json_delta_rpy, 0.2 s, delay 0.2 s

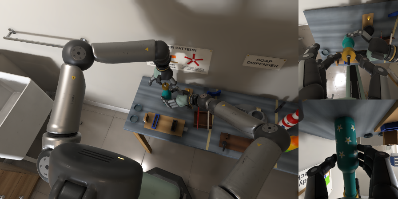R 588 74 92, 10 90 -42, -99 11 1, 47, tips 0 -34 144, 23 28 146, 0 30 146, -23 28 146. L 589 78 210, -1 0 -100, -9 -100 0, 36, tips 0 28 144, 23 -77 145, 0 -25 146, -23 -78 145. Base. Camera 115 -157 1050, 38 30 -88, 37 -92 -15

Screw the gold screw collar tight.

{"right": {"grip": 0.25}, "left": {"position": {"x": -0.5, "y": 0.4, "z": 26.2}, "grip": 0.48, "thumb": {"thumb_x": 0.0, "thumb_y": -0.2, "thumb_z": 0.4}, "index": {"index_x": 0.0, "index_y": -6.2, "index_z": -4.5}, "middle": {"middle_x": 0.0, "middle_y": -1.8, "middle_z": 0.7}, "ring": {"ring_x": 0.0, "ring_y": -6.2, "ring_z": -4.5}}}
